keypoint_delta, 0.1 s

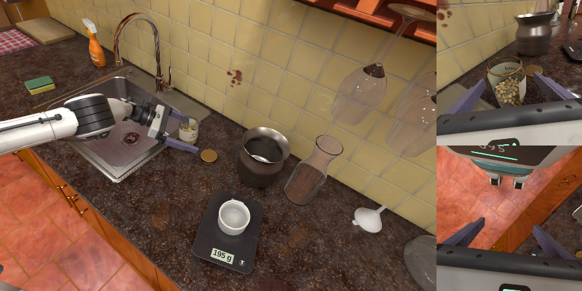R -264 373 29, 0 100 0, 9 0 100, 128. L -8 645 643, 93 37 -1, -1 -1 -100, 128. Camera 677, 9 73 68, 99 -12 0

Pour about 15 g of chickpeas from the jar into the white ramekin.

R500500500 L499500499501500505501500496
